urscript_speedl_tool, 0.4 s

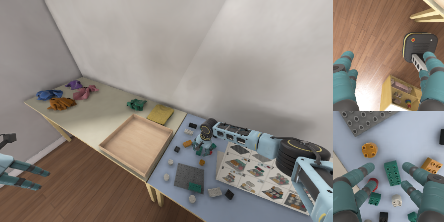R 214 666 377, 0 100 -1, -76 0 65, 45, tips 18 -31 131, 19 31 131, -19 31 131, -19 -31 131. L -455 398 122, 0 100 0, 100 0 3, 112, tips 19 66 131, 19 -66 131, -19 -66 131, -19 66 131. Base. Camera 737, 0 67 74, 100 0 0

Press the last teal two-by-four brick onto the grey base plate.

speedl(in_tool([-0.037, 0.013, 0.056, -0.01, 0.00, -0.42]), a=5) # right
rq_move(151) # right
set_thumb([0.000, 0.000, 0.000]) # right
set_index([0.000, 0.000, 0.000]) # right
set_middle([0.000, 0.000, 0.000]) # right
set_ring([0.000, 0.000, 0.000]) # right
speedl(in_tool([0.000, 0.000, 0.000, 0.00, 0.00, 0.00]), a=5) # left
rq_move(0) # left
set_thumb([0.000, 0.000, 0.000]) # left
set_index([0.000, 0.000, 0.000]) # left
set_middle([0.000, 0.000, 0.000]) # left
set_ring([0.000, 0.000, 0.000]) # left
set_base([0.000, 0.000, 0.000])
